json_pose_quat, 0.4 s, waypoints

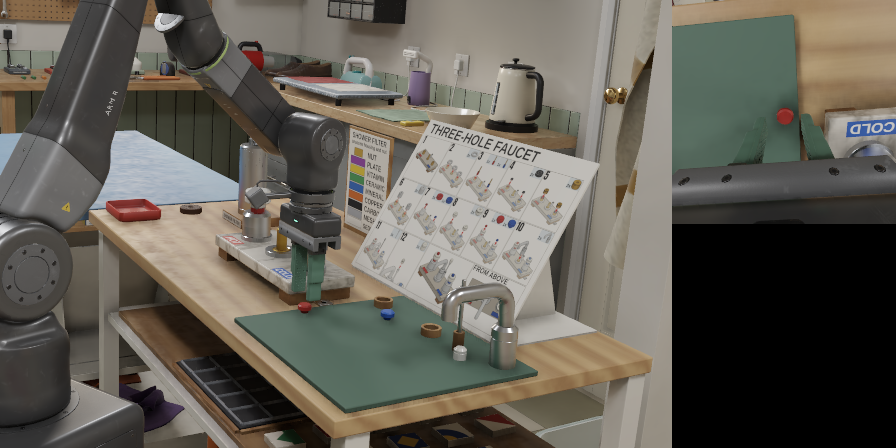R 489 -141 48, -1 0 -100, 46 89 0, 38. Base. Camera -631 -896 495, 82 52 -25, 55 -84 6
{"arm": {"position": [0.489, -0.141, 0.048], "rotation": [0.003, -0.234, -0.972, 0.001], "gripper": 0.038}, "base": [0.000, 0.000, 0.000]}

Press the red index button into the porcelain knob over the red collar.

{"arm": {"position": [0.491, -0.140, 0.047], "rotation": [0.003, -0.235, -0.972, 0.001]}}
